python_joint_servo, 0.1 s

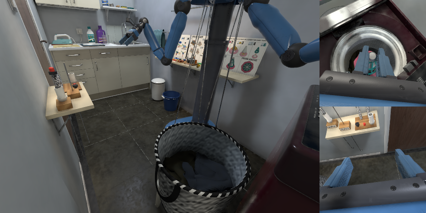R joints 69 9 141 41 -106 156, 355 -532 1053, 77 -22 -60, -28 -96 0, 94. L joints 53 46 92 11 -93 166, 523 735 1117, 57 44 -69, 58 -81 -4, 20. Torso joints 619. Base. Camera 1064 353 1135, -70 -52 -49, -61 79 2
right.servo_j([1.200, 0.164, 2.455, 0.722, -1.852, 2.717])
right.gripper.move(0.094)
left.servo_j([0.927, 0.810, 1.604, 0.191, -1.627, 2.903])
left.gripper.move(0.020)
torso.move(0.619)
base.move(0.000, 0.000, 0.000)

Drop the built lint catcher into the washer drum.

left.servo_j([0.922, 0.807, 1.583, 0.181, -1.617, 2.896])
left.gripper.move(0.000)
